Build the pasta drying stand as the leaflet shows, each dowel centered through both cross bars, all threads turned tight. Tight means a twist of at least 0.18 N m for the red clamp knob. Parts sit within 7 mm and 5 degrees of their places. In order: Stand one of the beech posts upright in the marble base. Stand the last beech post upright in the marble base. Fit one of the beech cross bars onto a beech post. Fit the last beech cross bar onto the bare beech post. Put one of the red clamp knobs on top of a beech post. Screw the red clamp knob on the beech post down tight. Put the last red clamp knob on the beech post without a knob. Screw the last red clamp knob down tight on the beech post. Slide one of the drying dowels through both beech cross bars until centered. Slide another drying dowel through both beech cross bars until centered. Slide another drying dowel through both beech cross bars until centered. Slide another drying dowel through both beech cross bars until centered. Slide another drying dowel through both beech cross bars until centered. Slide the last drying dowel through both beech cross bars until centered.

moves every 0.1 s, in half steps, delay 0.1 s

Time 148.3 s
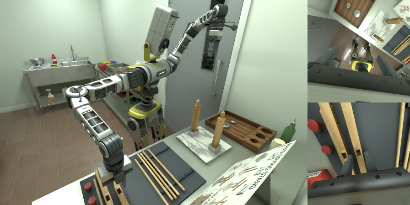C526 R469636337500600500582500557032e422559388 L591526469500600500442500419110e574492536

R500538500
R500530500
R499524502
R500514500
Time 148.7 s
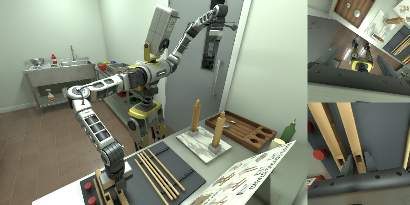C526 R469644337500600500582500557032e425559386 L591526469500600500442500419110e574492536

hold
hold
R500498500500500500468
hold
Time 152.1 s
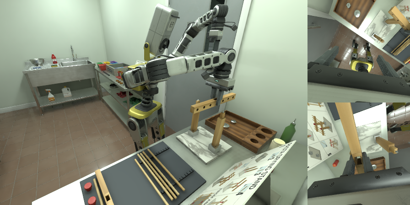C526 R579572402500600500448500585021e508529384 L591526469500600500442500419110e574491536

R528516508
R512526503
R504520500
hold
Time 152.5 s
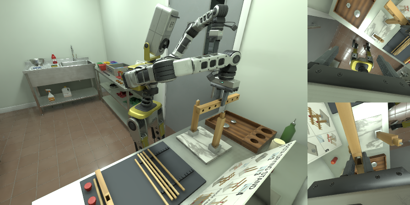C526 R584576404500600500448500585021e515531388 L591526469500600500442500419110e574491536

hold
hold
R511504483
R521512468
R518518471
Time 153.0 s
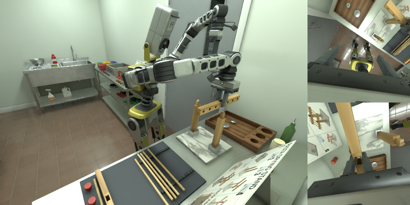C526 R585577403500600500448500585021e515532388 L591526469500600500442500419110e574491536

R511520483
R506520494
R503522499
R500526500
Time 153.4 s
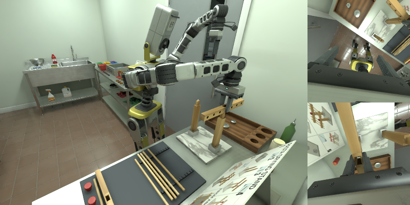C526 R588581399500600500448500585021e517534389 L591526469500600500442500419110e574491536

R498528499500502500500
R500530500
R500530500
R500518500
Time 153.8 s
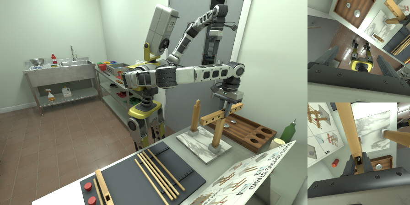C526 R588588399500600500448500586021e517537388 L591526469500600500442500419110e574491536

hold
R499504502
hold
R500504500500500500519
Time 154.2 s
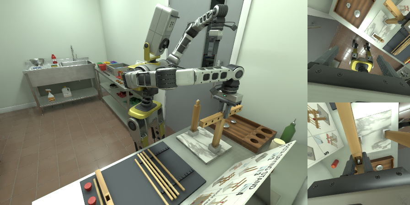C526 R588589399500600500449500586021e517538387 L591526469500600500442500419110e574491536

hold
hold
hold
R499496502
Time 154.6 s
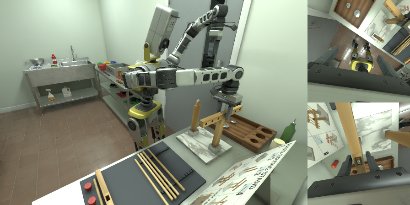C526 R588590399500600500449500586040e517538387 L591526469500600500442500419110e574491536

R500476500
R498454499
R494444498
R484446492500502500500
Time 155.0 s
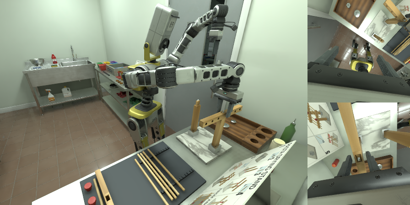C526 R588585399500600500449500586040e517536388 L591526469500600500442500419110e574491536

R464462479500506500500
R443480470500508500490
R418492457500512500500e419490455
R402498449500518500500
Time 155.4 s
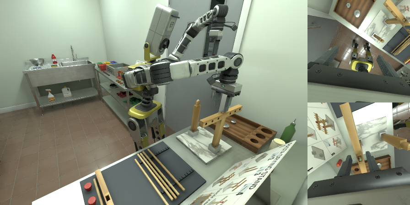C526 R580577395501600500452501588040e510532384 L591526469500600500442500419110e574491536

R395504444500522500500
R395512442500524500500
R395520442500526500500
R395528444499528502500
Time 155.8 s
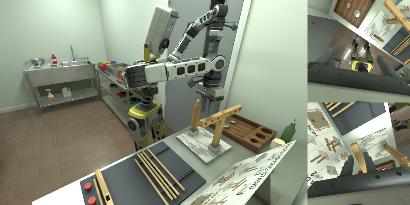C526 R558577383502600499466501594030e486534374 L591526469500600500442500419110e574491536

R399534447499530502500
R400538448500530500500
R402544449502532501500e400536504
R402548449502534501500e409532512
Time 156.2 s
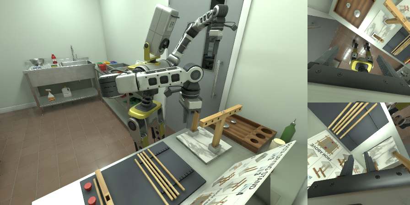C526 R538583372502600499485501599030e463541371 L591526469500600500442500419110e574491536

R404550450500536500500
R406552451499536502500
R406556451499536502500
R406558451500538500500
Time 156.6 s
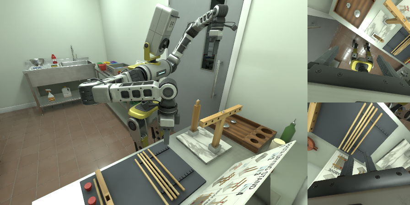C526 R514596360501600499515501599030e443549375 L591526469500600500442500419110e574491536

R407558452500540500500
R407558452502540501500
R409558453501540503500
R409560453499540502500
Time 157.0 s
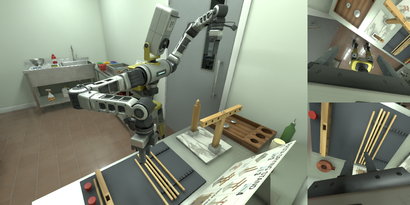C526 R495607350501600499540500592030e429557383 L591526469500600500442500419110e574491536

R407560452500540500500
R410558451500540500500e474516526
R418554457499538502500
R430546462499534502500
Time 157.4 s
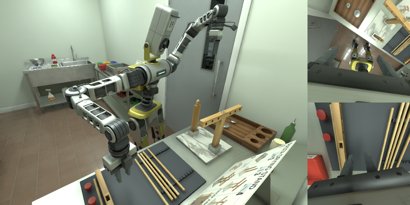C526 R475621340501600500566499575030e421560389 L591526469500600500442500419110e574491536

R446534473500524500500
R466522483500516500500
R483510489
hold
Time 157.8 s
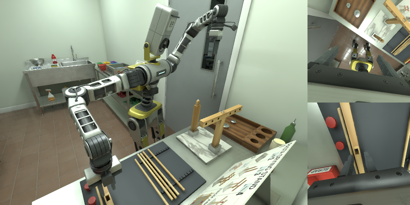C526 R460630332500600500582500557030e420560390 L591526469500600500442500419110e574491536

hold
hold
R500518500
R500538500
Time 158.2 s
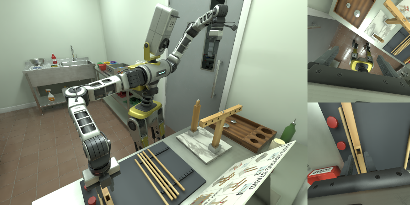C526 R460630331500600500583500556030e420560390 L591526469500600500442500419110e574491536

R498542499
R498538499
R500530500
R500520500
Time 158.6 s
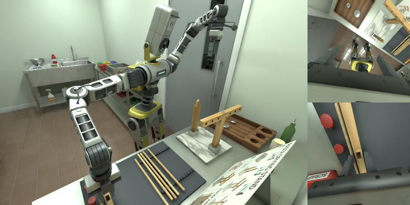C526 R459639331500600500582500557030e422560388 L591526469500600500442500419110e574491536

R500514500
R500514500
hold
R500502500
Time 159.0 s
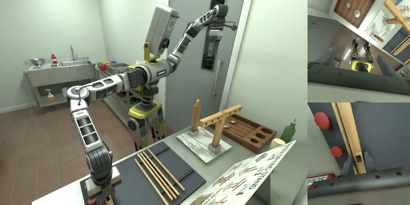C526 R459642331500600500582500557030e424559387 L591526469500600500442500419110e574491536

hold
R500500500500500500470
hold
hold
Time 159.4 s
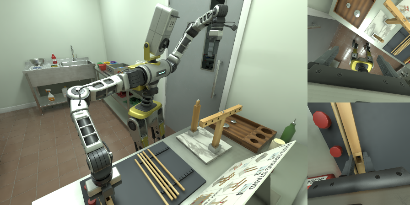C526 R459643331500600500582500557021e424559387 L591526469500600500442500419110e574491536

hold
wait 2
R502474501
R504448505500498500500
R514436516500490500500
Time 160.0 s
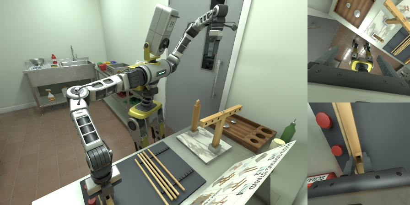C526 R460639331500600500582500557021e423559387 L591526469500600500442500419110e574491536

R525434531500482500500
R546436551501470498500e479508522
R562438571501462498500e485510516
R571442582501458498500e493502507
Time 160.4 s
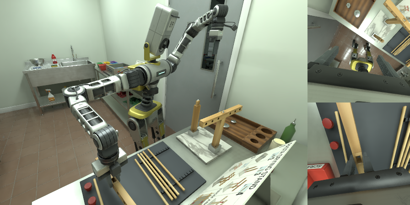C526 R467625340501600500571500570021e418560392 L591526469500600500442500419110e574491536

R574444584503458499500e506498494
R577446583503458499500e514498485
R580446583501460498500
R581448585503464499500
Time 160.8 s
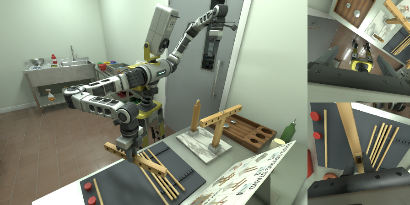C526 R484613358501600500545499589021e418561392 L591526469500600500442500419110e574491536

R582448584503466499500
R582450584501466498500
R583450585501468498500
R584448583503470499500
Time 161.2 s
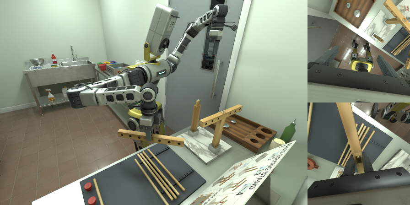C526 R501601377501600500521499598021e427557384 L591526469500600500442500419110e574491536

R583448582503470499500e593452455
R583448582501470498500
R583448582500472500500
R583450582500472500500
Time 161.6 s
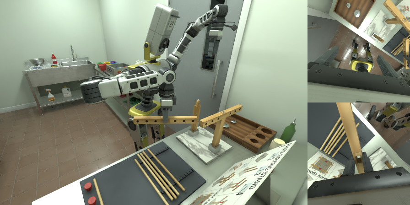C526 R519590395501600501498499600021e447547374 L591526469500600500442500419110e574491536

R586452581501472498500
R584452583501472498500e621446509
R584452583501472498500e618444524
R584456583500472500500e616450534
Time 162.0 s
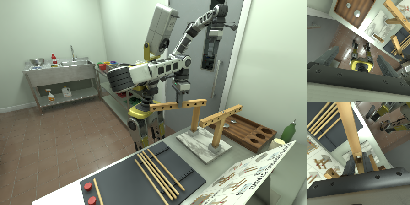C526 R538579413501600501476499597021e475535372 L591526469500600500442500419110e574491536

R583460582500472500500e612458544
R579468580500474500500
R572476573501474498500
R556492557501480498500
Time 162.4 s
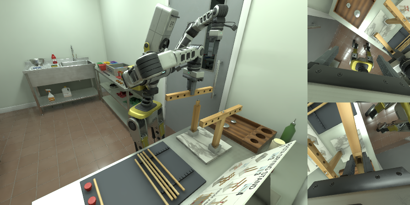C526 R556571431500600500457500590021e500525382 L591526469500600500442500419110e574491536

R541506540498486499500
R524520522498492499500
R511526509500496500500
R502518501
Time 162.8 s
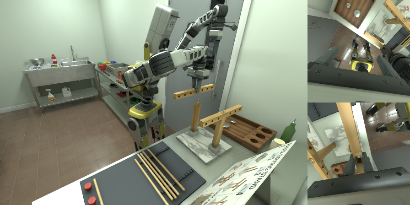C526 R563573439500600500448500586021e511524389 L591526469500600500442500419110e574491536

R500506500
hold
R500500500
R500500496
R510506480
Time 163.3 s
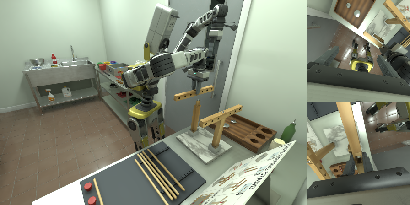C526 R563575439500600500448500585021e512526389 L591526469500600500442500419110e574491536

R521510468
R518516471
R511520483
R505520492
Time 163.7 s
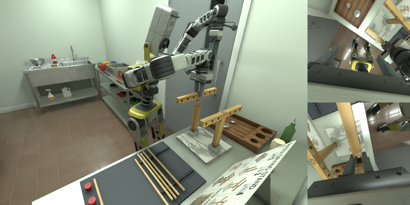C526 R567577434500600500448500585021e512528387 L591526469500600500442500419110e574491536

R501522498
R500526500
R500528500
R499530502
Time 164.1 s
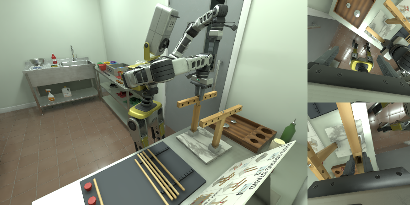C526 R567582433500600500448500585021e512531387 L591526469500600500442500419110e574491536

R499530502
R500520500
hold
hold
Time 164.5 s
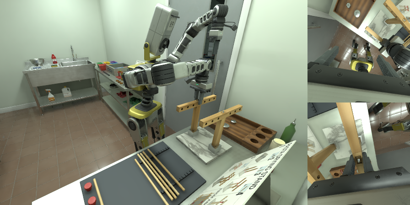C526 R567588433500600500448500585021e513533386 L591526469500600500442500419110e574491536

hold
R500502500500500500519
hold
hold
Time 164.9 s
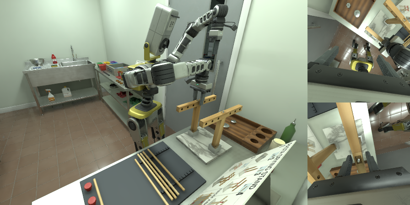C526 R567588433500600500448500585040e513533386 L591526469500600500442500419110e574491536

hold
R500488500e496488502
R500464500
R498446499
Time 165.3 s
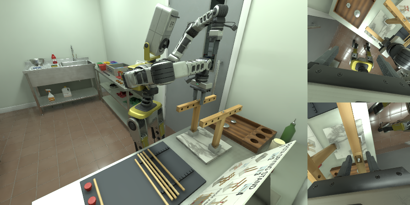C526 R567586433500600500448500585040e513532386 L591526469500600500442500419110e574491536

R493444493500502500500
R481456478
R463474462500504500500
R441488443500506500503
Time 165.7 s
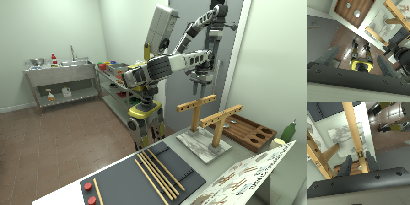C526 R564576430500600500449500586040e509528386 L591526469500600500442500419110e574491536

R425498428500508500500
R416506420500508500500
R412514419499508502500e389524462
R410522423501508503500e385528471
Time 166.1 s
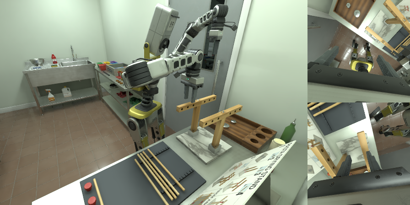C526 R550575416501600500454500589043e490531376 L591526469500600500442500419110e574491536

R410526423499506502500
R410532425499506502500
R412536426500506500500
R411538428500506500500
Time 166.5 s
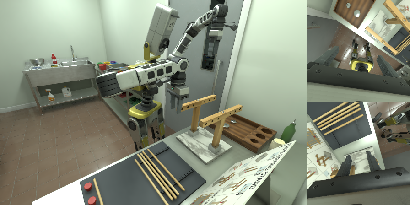C526 R527582397500600500459500591043e464539371 L591526469500600500442500419110e574491536

R411540428
R412542429499504502500
R414546430499506502500
R414548430
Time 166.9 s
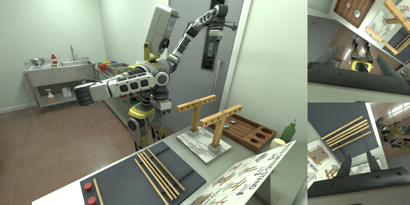C526 R508591381501600500462500593043e440551377 L591526469500600500442500419110e574491536

R414548430500504500500
R415550433500504500500e439530551
R416552434499504502500e448532547
R417552432
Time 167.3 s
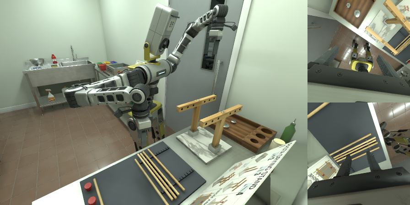C526 R489603366501600500465500594043e422558388 L591526469500600500442500419110e574491536

R416552431500502500500
R416554431500504500500
R417556432
R419556434e489504514
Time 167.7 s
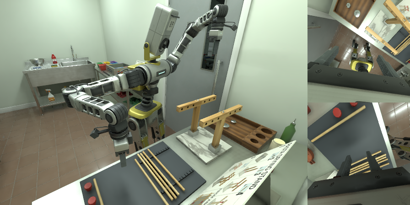C526 R470615351500600500468500595043e415562396 L591526469500600500442500419110e574491536

R417554432500502500500e497508505
R422550436e504506498
R431546441498502499500
R445538453
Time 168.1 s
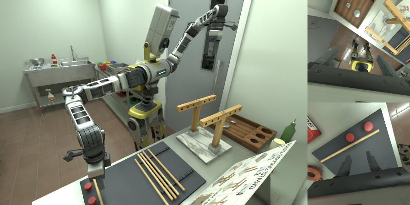C526 R452626336501600501469499595043e414563397 L591526469500600500442500419110e574491536

R461526468
R480512480499500502500
R494504491
hold
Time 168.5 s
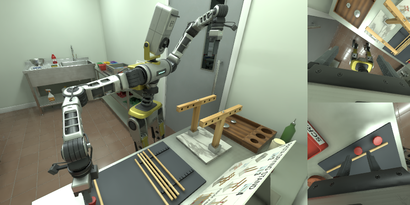C526 R444631330501600500469500595043e416562395 L591526469500600500442500419110e574491537

hold
R500522500
R500544500
R501548498e509504489
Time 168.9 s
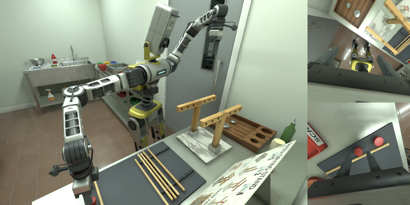C526 R444635330500600500469500595043e416561394 L591526469500600500442500419110e574491537

R501540498
R500530500
R500522500
R502514501
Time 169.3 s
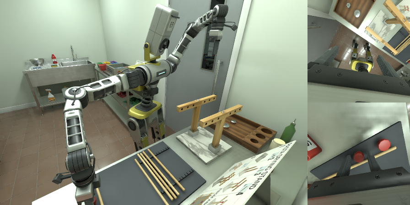C526 R444643330500600500469500595043e418562392 L591526469500600500442500419110e574492536

hold
R500500500
R500498500500500500460
R500500500500500500460
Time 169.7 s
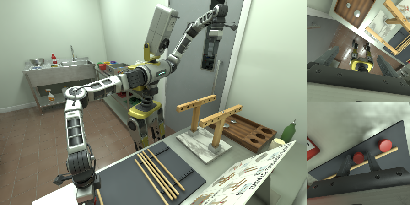C526 R445644330500600500469500595038e419562391 L591526469500600500442500419110e574492536

R500500500500500500471
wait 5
R500476500
R504450500
R518438509500492500500
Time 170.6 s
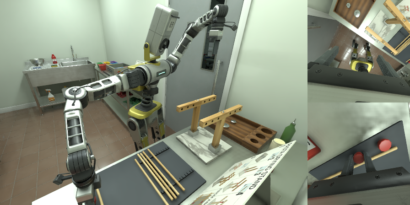C526 R445642330500600500469500595028e418562392 L591526469500600500442500419110e574492536

R533436519500484500500
R559440531501474498500e491504511
R580444542501464498500e498504503
R592442545500456500500e507500493
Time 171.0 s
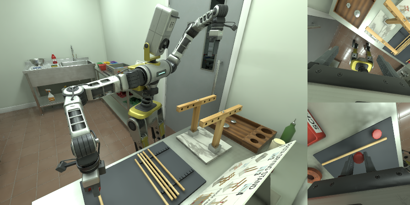C526 R452628334501600500458501591028e415562395 L591526469500600500442500419110e574492536

R597442548501454498500e516496482
R597444548501452498500
R597444548501450498500
R597444548501448498500
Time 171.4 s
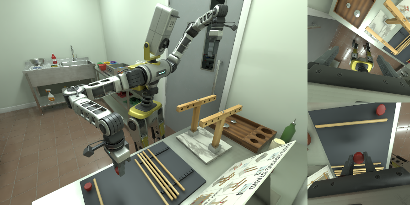C526 R470617343501600500433501574028e418561392 L591526469500600500442500419110e574491536

R598446547500446500500
R600446548500444500500
R600446548501444498500
R598446547501444498500
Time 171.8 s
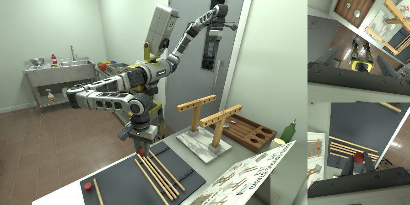C526 R495603355501600500407501536028e428556383 L591526469500600500442500419110e574491536

R598446547498442499500
R600448548498442499500e584458466
R600450548500442500500
R601450546500442500500
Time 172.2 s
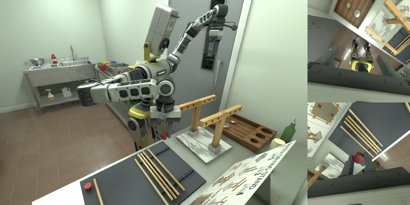C526 R517591366502600500400502492028e446549374 L591526469500600500442500419110e574491536

R603454547500442500500
R603458550500444500500
R605460551500446500500
R606464549501448498500e607466514
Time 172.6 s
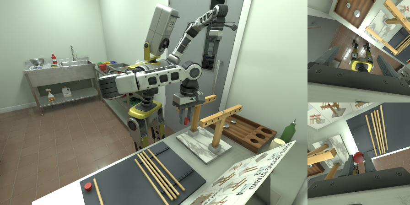C526 R540581377501600500413501450028e469540371 L591526469500600500442500419110e574491536

R606468549500448500500e608468524
R608472551498452499500e611476534
R608480551500454500500e608482543
R604486546500460500500
